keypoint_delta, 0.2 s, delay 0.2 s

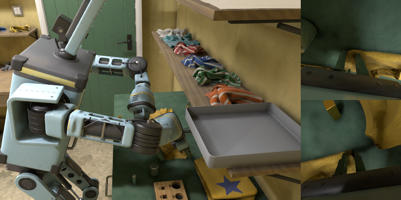R 187 782 918, 46 88 10, 12 5 -99, 19. L 55 782 901, 47 88 9, -11 -4 99, 25. Base. Camera 1600, 0 47 88, 100 0 0

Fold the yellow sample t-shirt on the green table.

R502503503500501490497500508 L500503507501500485498499512 B500500500
